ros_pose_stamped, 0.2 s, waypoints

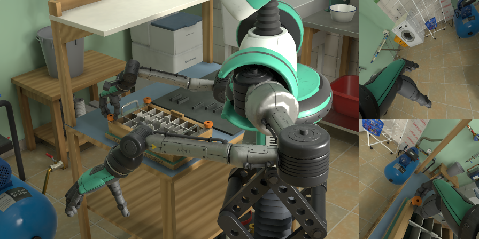R 585 -314 894, 1 1 -100, 89 -46 0, 22, tips 14 27 124, 24 64 125, 6 64 125, -11 43 56, -22 42 51. L 336 450 1069, 0 0 -100, -100 0 0, 96, tips 15 12 123, 21 -106 124, 4 -106 125, -13 -107 122, -28 -104 102. Base. Camera -85 1411 1833, 21 -86 -47, -98 -22 -3
right_pose: {position: {x: 0.5845, y: -0.3137, z: 0.8941}, orientation: {x: -0.854, y: -0.521, z: -0.006, w: 0.003}}
right_gripper: {position: 0.0217}
right_thumb: {thumb_x: 0.0141, thumb_y: 0.0272, thumb_z: 0.1240}
right_index: {index_x: 0.0241, index_y: 0.0643, index_z: 0.1253}
right_middle: {middle_x: 0.0060, middle_y: 0.0636, middle_z: 0.1250}
right_ring: {ring_x: -0.0106, ring_y: 0.0426, ring_z: 0.0556}
right_little: {little_x: -0.0220, little_y: 0.0415, little_z: 0.0505}
left_pose: {position: {x: 0.3362, y: 0.4496, z: 1.0688}, orientation: {x: -0.707, y: 0.707, z: -0.002, w: 0.001}}
left_gripper: {position: 0.0960}
left_thumb: {thumb_x: 0.0151, thumb_y: 0.0120, thumb_z: 0.1231}
left_index: {index_x: 0.0211, index_y: -0.1057, index_z: 0.1242}
left_middle: {middle_x: 0.0040, middle_y: -0.1062, middle_z: 0.1253}
left_ring: {ring_x: -0.0125, ring_y: -0.1069, ring_z: 0.1215}
left_little: {little_x: -0.0281, little_y: -0.1044, little_z: 0.1022}
base: {forward: 0.0000, left: 0.0000, turn_left: 0.000}

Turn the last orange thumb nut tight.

right_pose: {position: {x: 0.5848, y: -0.3133, z: 0.8938}, orientation: {x: -0.855, y: -0.519, z: -0.006, w: 0.004}}
right_gripper: {position: 0.0233}
right_thumb: {thumb_x: 0.0149, thumb_y: 0.0260, thumb_z: 0.1241}
right_index: {index_x: 0.0241, index_y: 0.0654, index_z: 0.1252}
right_middle: {middle_x: 0.0060, middle_y: 0.0647, middle_z: 0.1250}
right_ring: {ring_x: -0.0103, ring_y: 0.0426, ring_z: 0.0555}
right_little: {little_x: -0.0215, little_y: 0.0412, little_z: 0.0509}
left_pose: {position: {x: 0.3361, y: 0.4492, z: 1.0690}, orientation: {x: -0.707, y: 0.707, z: -0.002, w: 0.001}}
base: {forward: 0.0000, left: 0.0001, turn_left: 0.000}
